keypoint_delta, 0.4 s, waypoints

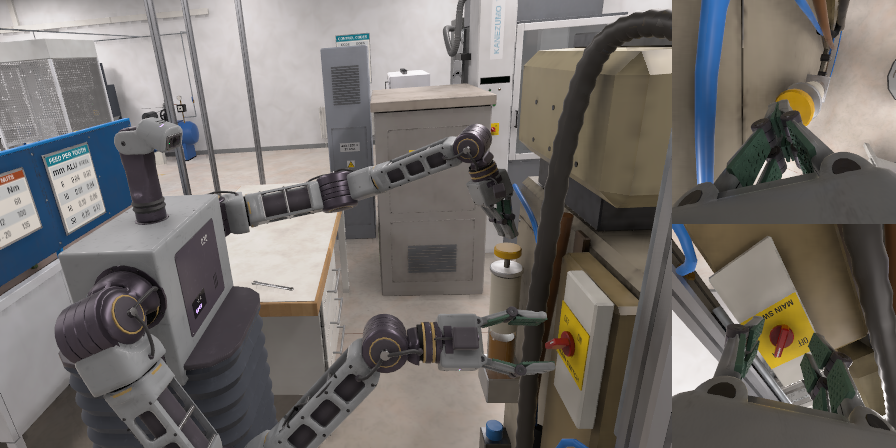R 275 439 580, 100 2 -9, 7 -71 70, 60. L 381 429 1005, 37 93 -6, -89 33 -33, 0. Camera 1729, -3 36 93, 100 8 0

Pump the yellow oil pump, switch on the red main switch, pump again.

R421499510498537463504463536 L499499500496502499504499502
